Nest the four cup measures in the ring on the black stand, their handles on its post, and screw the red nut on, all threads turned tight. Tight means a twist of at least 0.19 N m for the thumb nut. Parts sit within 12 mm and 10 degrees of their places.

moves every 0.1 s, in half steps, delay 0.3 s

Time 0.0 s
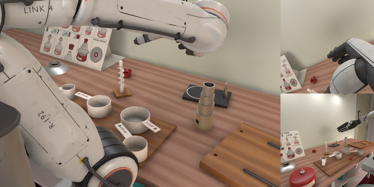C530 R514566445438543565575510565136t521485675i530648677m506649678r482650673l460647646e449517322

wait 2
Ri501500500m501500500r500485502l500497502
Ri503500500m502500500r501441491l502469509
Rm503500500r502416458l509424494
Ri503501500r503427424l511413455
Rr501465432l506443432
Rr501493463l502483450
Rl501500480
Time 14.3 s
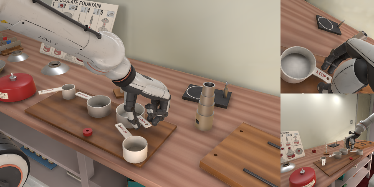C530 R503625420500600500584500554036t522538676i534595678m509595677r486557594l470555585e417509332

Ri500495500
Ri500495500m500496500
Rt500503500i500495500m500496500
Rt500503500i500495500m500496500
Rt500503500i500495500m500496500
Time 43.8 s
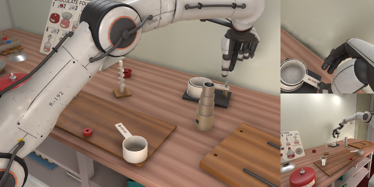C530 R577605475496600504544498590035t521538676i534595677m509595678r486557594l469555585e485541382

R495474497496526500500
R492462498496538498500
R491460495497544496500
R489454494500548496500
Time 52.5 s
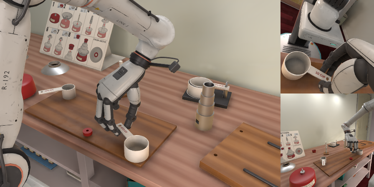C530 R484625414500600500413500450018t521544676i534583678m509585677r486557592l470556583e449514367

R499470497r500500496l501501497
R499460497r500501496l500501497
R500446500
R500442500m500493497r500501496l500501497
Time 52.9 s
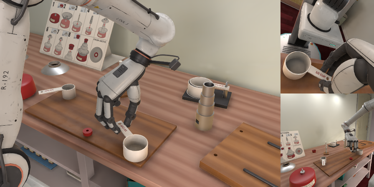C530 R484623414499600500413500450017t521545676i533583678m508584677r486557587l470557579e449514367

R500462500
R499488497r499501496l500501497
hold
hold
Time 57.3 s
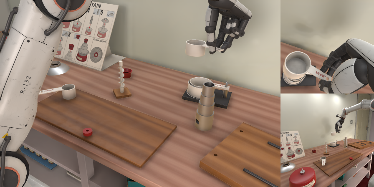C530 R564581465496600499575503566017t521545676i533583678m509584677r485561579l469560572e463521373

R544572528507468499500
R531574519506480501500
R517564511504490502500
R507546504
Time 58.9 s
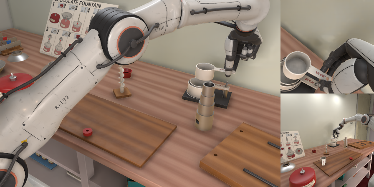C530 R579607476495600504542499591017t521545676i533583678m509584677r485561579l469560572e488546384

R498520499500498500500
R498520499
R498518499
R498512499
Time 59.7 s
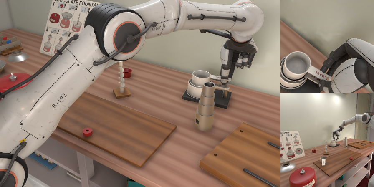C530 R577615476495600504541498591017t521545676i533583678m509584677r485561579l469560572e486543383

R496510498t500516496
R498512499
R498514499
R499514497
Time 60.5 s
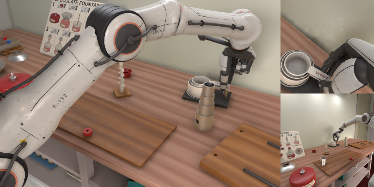C530 R577621476495600504541498591017t520545676i533583678m509584677r485561579l469560572e487544383

Rt500499500i500501500
Rt500498500i500502500m500502500
Rt500498500i500502500m500502500
Rt500496500i500505500m500505500r500500501l500500501
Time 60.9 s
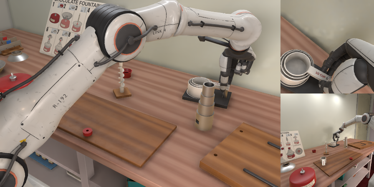C530 R578621476495600504541498591019t520544676i534584678m509585677r485561579l469560572e487544383

Rt500494500i500509500m500508500r500499502l500500504
Rt501497500r500497509l501497507
Rm500504501r500498506l502496509
Rr501496506l501498505
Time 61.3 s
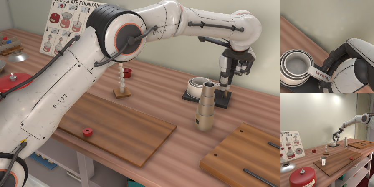C530 R577621476495600504541498591026t520541676i534588678m509589677r485561580l468560573e487544383

R498492499r501498505l500500502
R498484499l500500503
R498470499r500500503l500500502
R498458499r499500502l501500502
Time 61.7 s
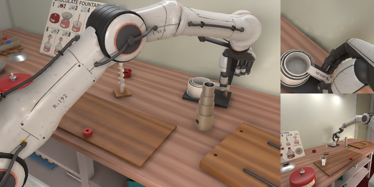C530 R577621476495600504541498591035t521538676i534594678m509594678r486557588l469557581e487544383

R498436499r499501502l501499501
R498418499
R499434497r500501502l500499501
R499472497
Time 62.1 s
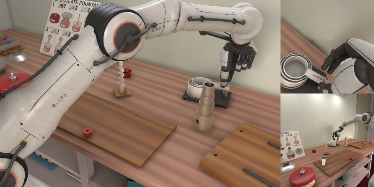C530 R577615476495600504541498591035t521538676i534594678m509594678r486556592l469557583e486543383

hold
R498502499l501500500
hold
R496490500501508498500
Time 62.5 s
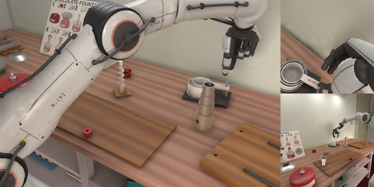C530 R578604476495600504541498591035t521538676i534594678m509594678r486557594l469556584e486543383

R493480501499518497500
R485468499497528496500
R480462499498534495500
R476458498501538494500
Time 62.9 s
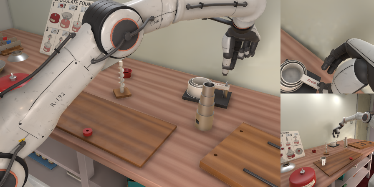C530 R577603476495600505545498589035t521538676i534594678m509594678r486557594l470556584e485542382

R471456498504538493500
R465456497505536491500
R459458496507536490500
R452462497512534491500
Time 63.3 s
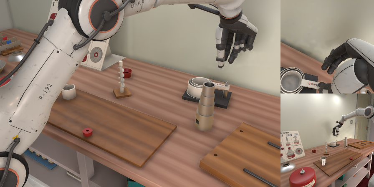C530 R574596475500600506566496575035t521538676i534594678m509594678r486557594l470556584e476532380

R446464496514530491500
R439468495515528492500
R435472494516524491500
R429478493517522493500
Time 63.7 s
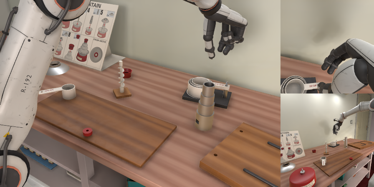C530 R565588475508599513583486554035t521538676i534594678m509594678r486557594l470556584e462522375

R424482493520520497500
R420486493521520500500
R413488492520520501500
R405492492520522504500
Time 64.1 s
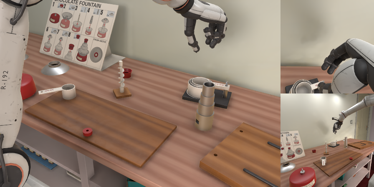C530 R552582475517596524590475535035t521538676i534594678m509594678r486557594l470556584e448514367

R401494490521526507500
R399498489522528510500
R400500492521530511500
R406502493519530515500
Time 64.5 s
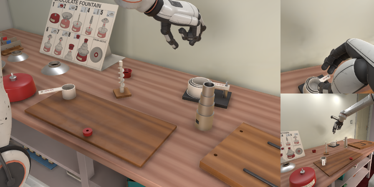C530 R533579474521590537595471515035t521538676i534594678m509594678r486557594l470556584e436509357

R408502494518530517500
R411502493516528517500
R412502494514528521500
R414502495513530523500
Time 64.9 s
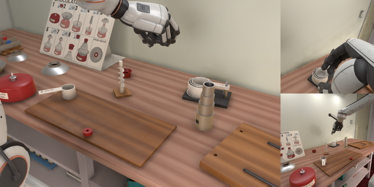C530 R512579473524585547597478489035t521538676i534594678m509594678r486557594l470556584e430508349

R414500495512528525500
R416500496511528526500
R417500494508528527500
R416502496505526528500
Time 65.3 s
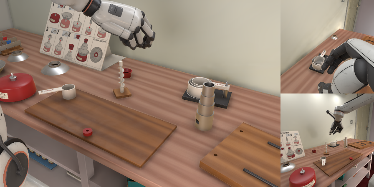C530 R493579472524582552594494465035t521538676i534594678m509594678r486557594l470556584e428508347

R416502496503526529500
R413500496502526530500
R410500499499526531500
R405504499493526530500
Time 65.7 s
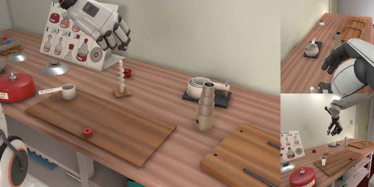C530 R475579472521582554584514447035t521538676i534594678m509594678r486557594l470556584e428508349

R402508500488524530500
R398512500482522529500
R395518500478520529500
R397530501475516525500
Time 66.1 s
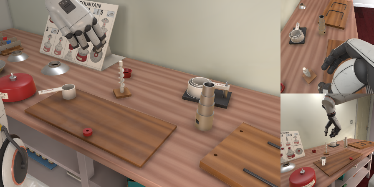C530 R455579471514586549567528431035t521538676i534594678m509594678r486557594l470556584e427509356

R398542500470516522500
R404556501468514517500
R413568501469512515500
R427584501469512511500
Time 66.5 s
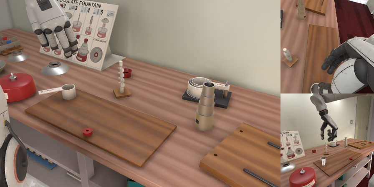C530 R433584471505594532550526417035t521538676i534594678m509594678r486557594l470556584e424512371

R443592501472510505500
R459590501480506503500
R473580499487502502500
R487560500492500502500
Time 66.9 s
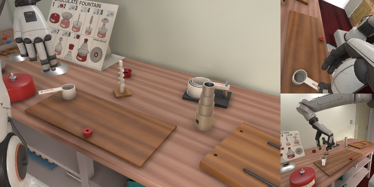C530 R415600470500600510539509408035t521538676i534594678m509594678r486557594l470556584e418521389

R494542499
R496522498
hold
hold
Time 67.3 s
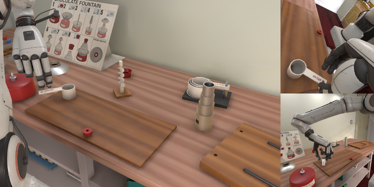C530 R410616470501600500538500407035t521538676i534594678m509594678r486557594l470556584e415529400

hold
R498506495
R498514492
R497520489
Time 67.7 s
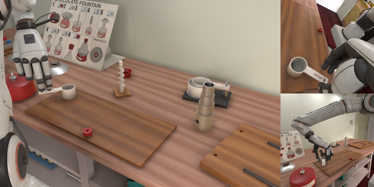C530 R410618470500600500538500407035t521538676i534594678m509594678r486557594l470556584e415530401

R499520493
R498518495
R499514497
R501508498
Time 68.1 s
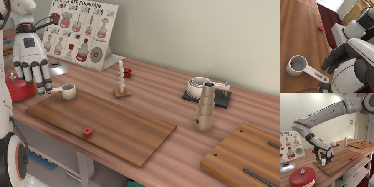C530 R409621469500600500538500407035t521538676i534594678m509594678r486557594l470556584e414530400

R502504496
R502502496
hold
hold
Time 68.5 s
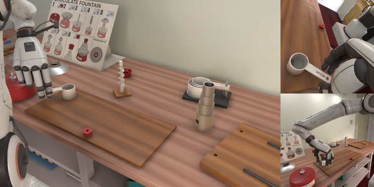C530 R409625469500600500538500407035t521538676i534594678m509594678r486557594l470556584e414530401

Rt500502500i500498500m500497500
Rt500504500i500496500m500495500
Ri500496500m500495500
Rt500504500i500495500m500495500
Rt500503500i500495500m500495500
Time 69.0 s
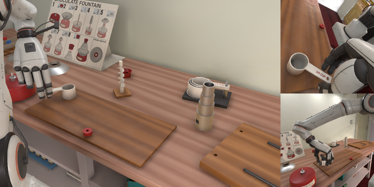C530 R409625469500600500538500407032t521539676i534593678m509593678r486557594l470556584e414530401

Rt500503500i500495500m500495500
Rt500503500i500495500m500494500
Rt500499500i500495500m500499499
Ri500498500m500500499
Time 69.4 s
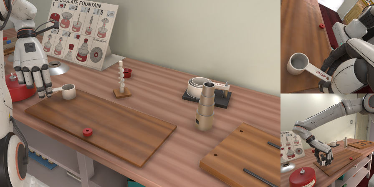C530 R409625469500600500538500407022t521544676i534587678m509586678r486557594l470556584e414530401

Rt500508498i499498499m500496498r500500498l500500499
Rt501516496i499496498m500492497r500500496l500500496
Rt502521494i499493497m500490496r500500496l501500496
R501496498i499492497r500500496l501501496
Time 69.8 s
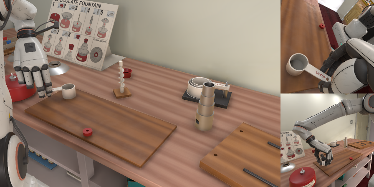C530 R409625469500600500538500407021t521542677i534584678m509585678r486557594l470556584e414530401

R501490498t502518495r500500496l501501496
R501482498r500500496
R499470497r500501496l500501497
R499460497r500501496l500501497
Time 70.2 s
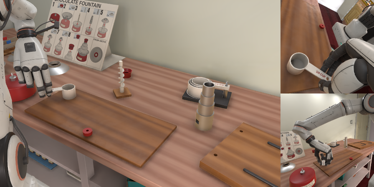C530 R409625469500600500538500407017t522546676i534584678m510584678r486557589l470556580e414530401

R501446498
R501440498r500501496l500501497
R501460498
hold
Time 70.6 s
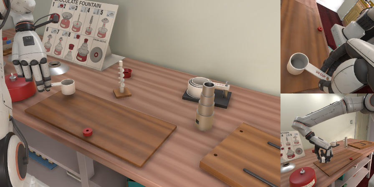C530 R409618469499600500538501407017t522545676i534584678m510583678r486558584l470558576e415529400

R501500498498502499500r499502498l500501498
hold
hold
Rr500502499
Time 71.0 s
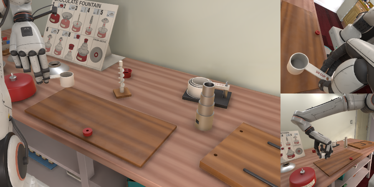C530 R409611469499600500538500407017t522545676i534584678m510583678r486558581l469559573e415528398

hold
hold
R500498496
hold
R502498496
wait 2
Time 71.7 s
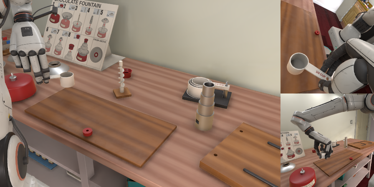C530 R409611469500600500537500407017t522545676i534584678m510583678r486561579l469559572e415528399

R504488497502490501500
R505476498502480501500
R508466498503470499500
R511462497503464499500
R515458497501462498500
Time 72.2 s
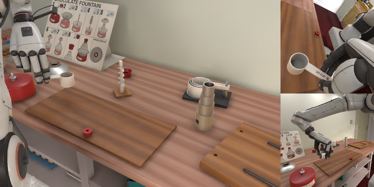C530 R410611468499600500540500408017t522545676i534584678m510583678r486561579l469559572e415528398

R517456498501462498500
R521458500501462498500
R526456498498462499500
R535456498498464499500
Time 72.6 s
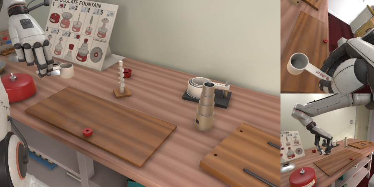C530 R412603468499600501561502421017t522545676i534584678m510583678r486561579l469559572e415523392

R543454500499464497500
R552454501501462498500
R563454502501462498500
R576458502501464498500
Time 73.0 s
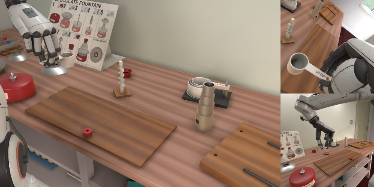C530 R418594469499600500581501442017t522545676i534584678m510583678r486561579l469559572e416519384

R589462503501462498500
R598468503501462498500
R606474502503464499500
R610484502503464499500
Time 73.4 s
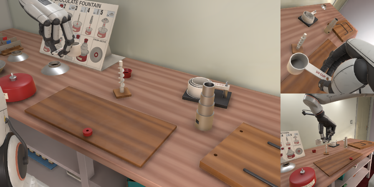C530 R431585469499600500594501467017t522545676i534584678m510583678r486561579l469559572e421514375

R614490503503464499500
R612494503504466497500
R612496503504466497500
R613496502504466497500
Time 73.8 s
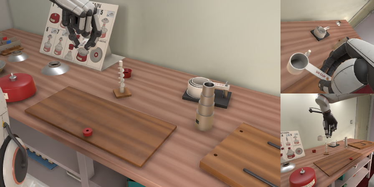C530 R453580470498600500600502495017t522545676i534584678m510583678r486561579l469559572e426510364

R614498503505466498500i499493498m499490496
R614498503505468498500
R612500503504470497500
R610500502504470497500
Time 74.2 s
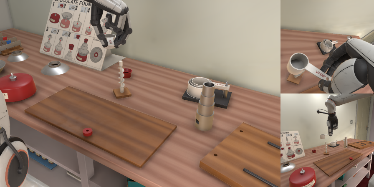C530 R477579471498600499598502522017t522545676i534584678m510583678r486561579l469559572e430509358

R613498502505470498500
R614498503504472500500
R614500504504476500500
R614500504504476497500
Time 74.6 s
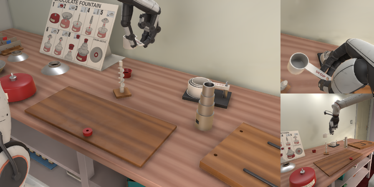C530 R501579473498600499589502545017t522546676i534584678m510583677r486561579l469559572e434509358

R614502504504476497500
R612504503504476500500
R615508505504474500500
R614514504505474498500
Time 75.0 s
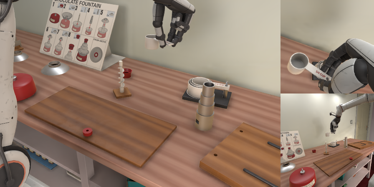C530 R526579474498600500578502563017t522546676i534584678m510583677r486561579l469559572e443512365

R609522504504474500500
R608530501504472500500
R604540501505474498500
R593556500505476498500
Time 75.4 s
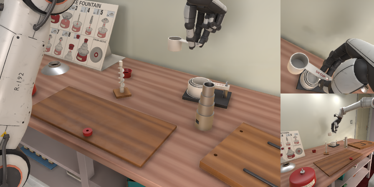C530 R549581475498600500564501577017t522546676i534584678m510583677r486561579l469559572e459520374

R581570501505478498500
R558574502503484499500
R536566501503490499500
R517552502502496501500
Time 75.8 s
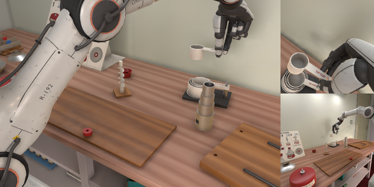C530 R572589475499600501547499588017t522546676i534584678m510583677r486561579l469559572e479535381

R509538500t500517495
R502516501
hold
hold
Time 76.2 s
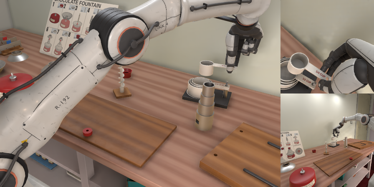C530 R581604475498600502538499592017t522546676i534584678m510583677r486561579l469559572e489547384

hold
hold
R496498500
R495498502
